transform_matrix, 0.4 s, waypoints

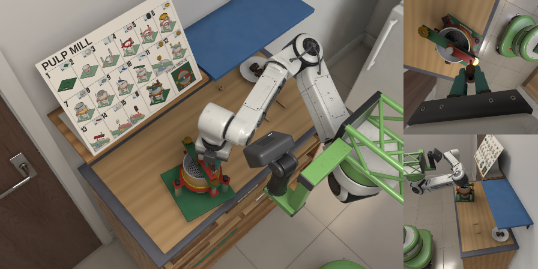R 650 216 300, 0 0 -100, -87 -49 0, 21. Base. Camera 259 621 1359, 39 -36 -85, -67 -74 0
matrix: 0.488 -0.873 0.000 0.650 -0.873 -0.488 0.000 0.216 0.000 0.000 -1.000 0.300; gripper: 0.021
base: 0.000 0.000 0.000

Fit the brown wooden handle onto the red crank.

matrix: 0.479 -0.878 0.004 0.648 -0.878 -0.479 0.001 0.217 0.001 -0.004 -1.000 0.290; gripper: 0.000
